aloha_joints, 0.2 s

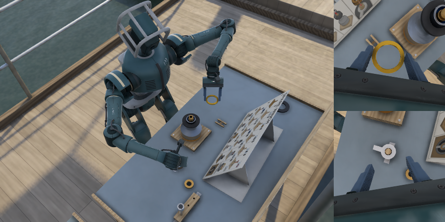R joints 95 41 -93 64 -58 99 -101, 518 -238 158, -30 40 -87, 81 59 -1, 70. L joints 115 67 -106 136 -90 60 24, 380 162 175, 34 -36 -87, -73 -69 0, 68. Torso joints 372. Base. Camera 1083 -711 1458, -50 39 -78, 67 74 -7
[2.012, 1.172, -1.852, 2.381, -1.569, 1.056, 0.423, 0.62, 1.653, 0.717, -1.617, 1.111, -1.008, 1.727, -1.757, 0.64, 0.372, 0.000, 0.000, 0.000]

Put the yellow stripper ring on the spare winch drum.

[2.064, 0.991, -1.818, 2.380, -1.557, 1.058, 0.615, 0.55, 1.655, 0.717, -1.616, 1.110, -1.007, 1.729, -1.756, 0.64, 0.371, 0.000, 0.000, 0.000]
